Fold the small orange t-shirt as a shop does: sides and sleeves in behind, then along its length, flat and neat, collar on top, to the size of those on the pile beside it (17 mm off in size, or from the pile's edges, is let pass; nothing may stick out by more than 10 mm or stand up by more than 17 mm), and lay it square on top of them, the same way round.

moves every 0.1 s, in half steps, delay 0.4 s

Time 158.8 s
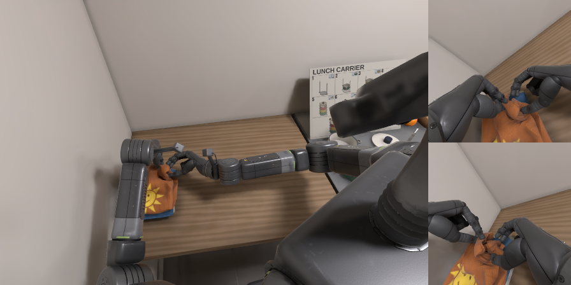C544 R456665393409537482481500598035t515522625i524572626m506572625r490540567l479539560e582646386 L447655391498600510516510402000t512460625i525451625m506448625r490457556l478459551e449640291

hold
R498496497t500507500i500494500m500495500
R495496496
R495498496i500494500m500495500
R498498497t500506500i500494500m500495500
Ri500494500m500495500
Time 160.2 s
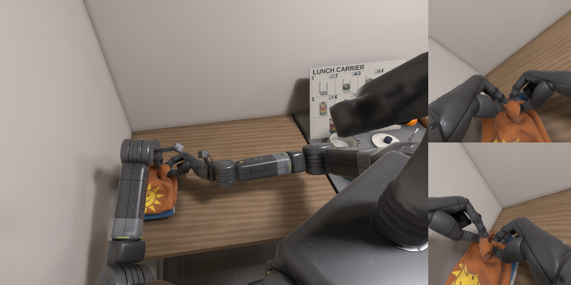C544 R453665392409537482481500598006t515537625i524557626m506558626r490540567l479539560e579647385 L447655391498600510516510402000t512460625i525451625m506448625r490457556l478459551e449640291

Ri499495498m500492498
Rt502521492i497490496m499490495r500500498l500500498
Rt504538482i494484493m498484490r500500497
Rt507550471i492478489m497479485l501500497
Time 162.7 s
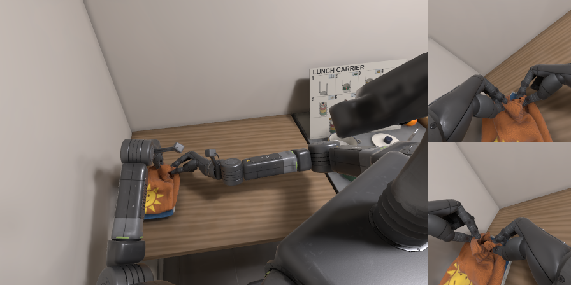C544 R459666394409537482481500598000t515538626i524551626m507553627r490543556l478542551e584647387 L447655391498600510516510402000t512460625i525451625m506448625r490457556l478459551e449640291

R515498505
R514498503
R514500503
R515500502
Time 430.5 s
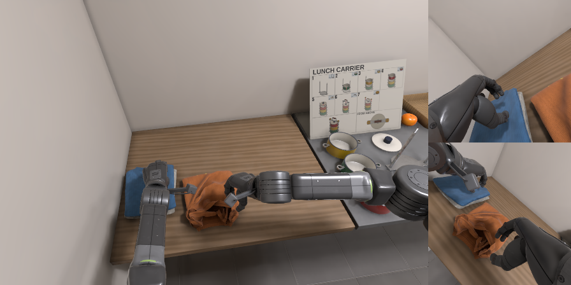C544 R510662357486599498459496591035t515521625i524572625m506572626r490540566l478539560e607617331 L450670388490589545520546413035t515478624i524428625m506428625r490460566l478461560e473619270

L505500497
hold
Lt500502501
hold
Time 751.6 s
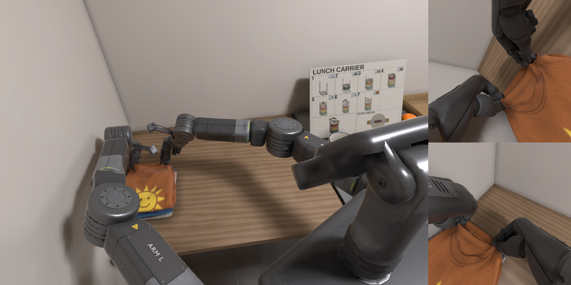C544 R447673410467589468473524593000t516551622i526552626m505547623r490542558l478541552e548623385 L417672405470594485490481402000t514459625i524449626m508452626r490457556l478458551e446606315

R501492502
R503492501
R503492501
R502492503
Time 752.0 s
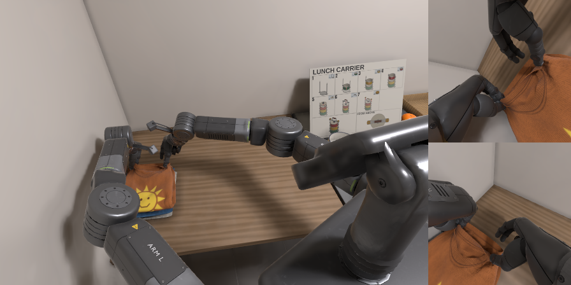C544 R446671411467589468473524593039t515520625i524575625m506573625r490540565l479540558e547622385 L417672405470594485490481402000t514459625i524449626m508452626r490457556l478458551e446606315

R502492503
hold
R503494501
R503492501
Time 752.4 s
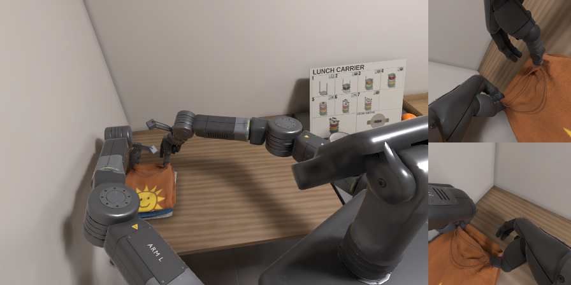C544 R446670411467589468473524593043t515518624i523576625m506576625r490540566l479539559e547622385 L417672405470594485490481402000t514459625i524449626m508452626r490457556l478458551e446606315

R503492501
R503492501
R503494501
hold
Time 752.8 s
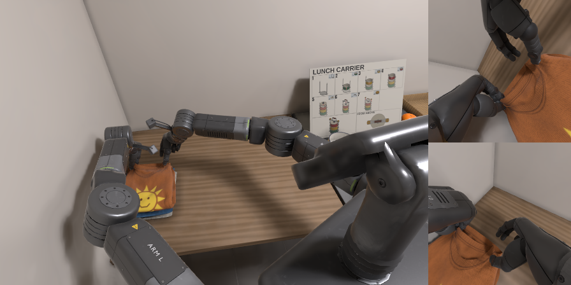C544 R446670412467589468473524593043t515518624i523576625m506576625r490540566l479539559e547621385 L417672405470594485490481402000t514459625i524449626m508452626r490457556l478458551e446606315

R503496498
hold
hold
hold
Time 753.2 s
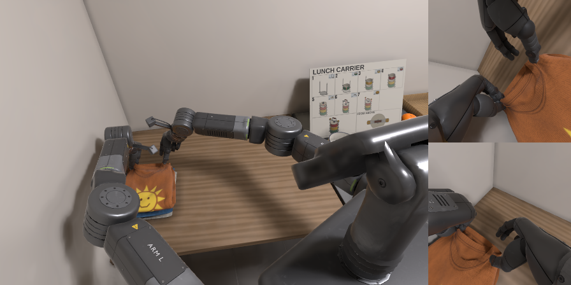C544 R446669412467589467473524593043t515518624i523576625m506576625r490540566l479539559e547621385 L417672405470594485490481402000t514459625i524449626m508452626r490457556l478458551e446606315

R504496495501500502500t500506500i500496500m500495500
R505494492504500502500e506492506
R504494488506500501500i500496500m500495500
R505492485506500501500t500501500i501500500m500499500
R506494482506500501500t500505499i500498500m500497499r500500499
R506494482507500503500t500501500m500499500r500499500
R506494482508500502500t500504499m500498499r500500499
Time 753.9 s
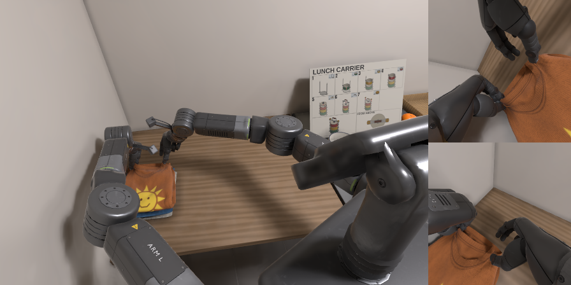C544 R446668412467589468473523593036t515522624i523573625m506572625r490540566l479539559e548621386 L417672405470594485490481402000t514459625i524449626m508452626r490457556l478458551e446606315

R506494482507500503500t501510498i500495499m500495499r500500498l500500498
R505496485506500501500t500498500i500499500m500500501r500501500l500500501
R505496485506500501500m500501501r500500501l500500501
R503496486
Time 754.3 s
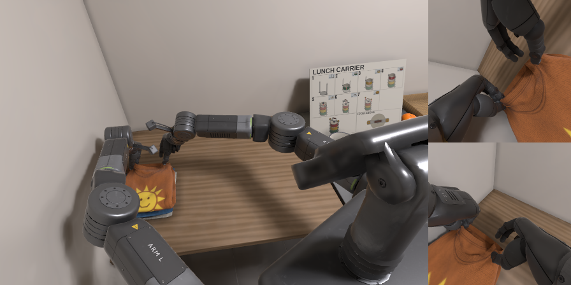C544 R447668409466590472473519594029t515526624i524571625m506569625r490540566l479539559e550619387 L417672405470594485490481402000t514459625i524449626m508452626r490457556l478458551e446606315

R504498488503500501500
R504502491
R504506491
R503510493
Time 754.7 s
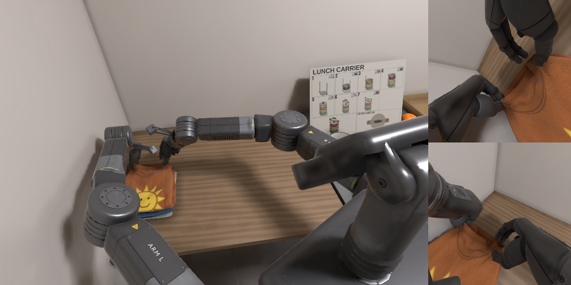C544 R447667406465590476473515595026t515527624i523569625m506568625r490540565l478539559e551619388 L417672405470594485490481402000t514459625i524449626m508452626r490457556l478458551e446606315

R503514493
R502514496
R502510496
R503506498
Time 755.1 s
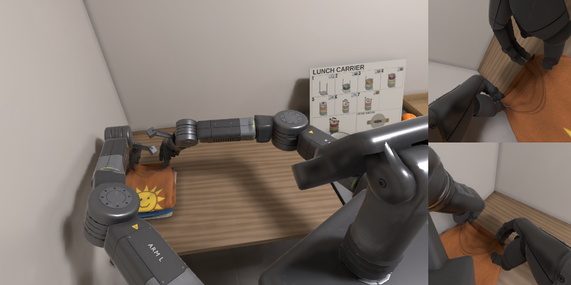C544 R447668405464591477473514595030t515524624i523569625m506569625r490540566l478539560e552619389 L417672405470594485490481402000t514459625i524449626m508452626r490457556l478458551e446606315

hold
hold
hold
R501498502t500502500i500498500m500497500
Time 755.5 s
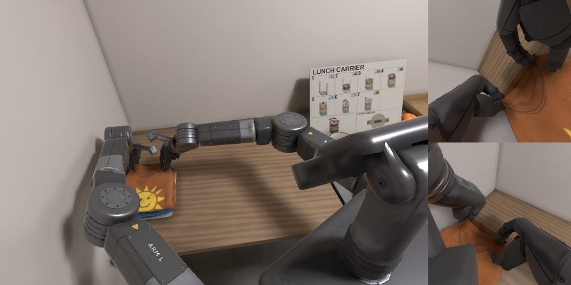C544 R447671404464591477473514595030t515524624i523569625m506569625r490540566l478539560e552621388 L417672405470594485490481402000t514459625i524449626m508452626r490457556l478458551e446606315

R500500504498500501500t500504500i500496500m500495500
R501502506m500495500
R501502506497500499500t500504500i500496500m500495500
R501500506t500503500i500496500m500495500
R500500504497500499500t500503500i500496500m500495500
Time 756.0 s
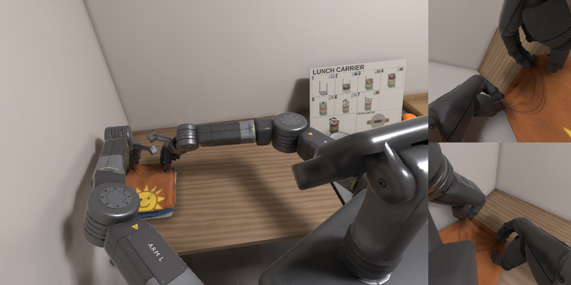C544 R448671404464591477473514595029t515524624i523569625m506568625r490540566l478539560e552621388 L417672405470594485490481402000t514459625i524449626m508452626r490457556l478458551e446606315

R500500504t500503500i500496500m500495499
R501500506t500503500i500496500m500494499
R501498506497500499500t500503500i500496500m500495500
R500498504t499503500i500496500m500496500
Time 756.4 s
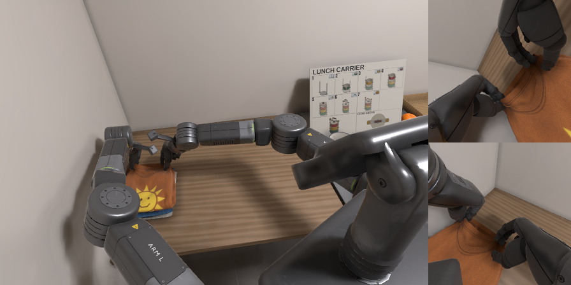C544 R447672405465590475473515595019t515529624i523564625m506562626r490540566l478539560e551622388 L417672405470594485490481402000t514459625i524449626m508452626r490457556l478458551e446606315

Rt499504500i500495500m500496500
Ri500495500m500495500
R503496501t500504500i500495500
Rt500504500i500495500m500495500
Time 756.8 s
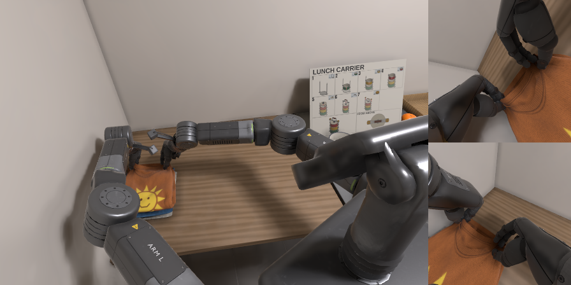C544 R447672406465590474473517595010t516532624i523559625m506555625r490540566l478539560e551622388 L417672405470594485490481402000t514459625i524449626m508452626r490457556l478458551e446606315

Rt500504500i500495500
Rt500504500i500495499
Rt500505500i500496499
Rt500505500
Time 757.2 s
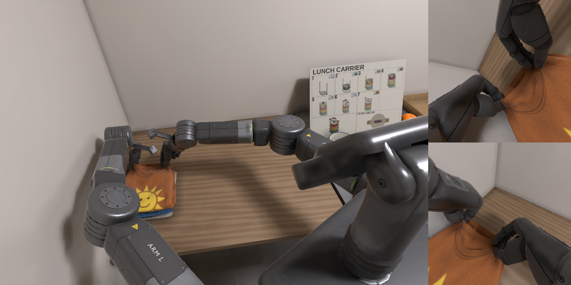C544 R447672407465590473473517595001t515536624i524553625m506550625r490540566l478539560e550622387 L417672405470594485490481402000t514459625i524449626m508452626r490457556l478458551e446606315

Rt500507500
Rt500507499
Rt501507498i499497499m500497499
Rt501514494i497493497m499493496r500500498l501500498
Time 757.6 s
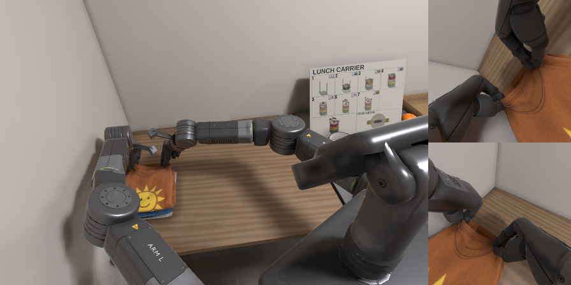C544 R447672407465590474473517595000t515539625i524548625m506548626r490540566l478539560e550622387 L417672405470594485490481402000t514459625i524449626m508452626r490457556l478458551e446606315

Rt502522492i496490496m499489494r500500497
Rt502524491i496489495m498489494l501500497
R502496499r500500497
R503494501r500500497l501500498
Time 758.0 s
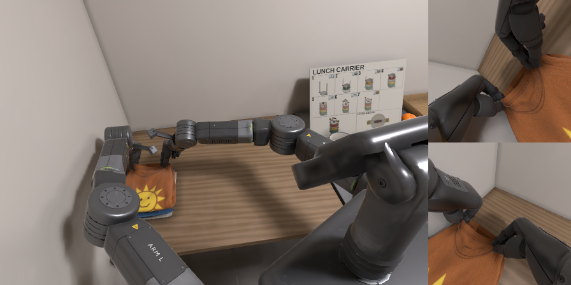C544 R447672407465590474473517595000t515541626i524549625m506549626r490540566l478539560e550622387 L417672405470594485490481402000t514459625i524449626m508452626r490457556l478458551e446606315

R503492501497502499500r500500497l500500498
R504490502r500500497l500500498
R501490502497500499500r500500497l500500498
R502492503r500501497l500501498
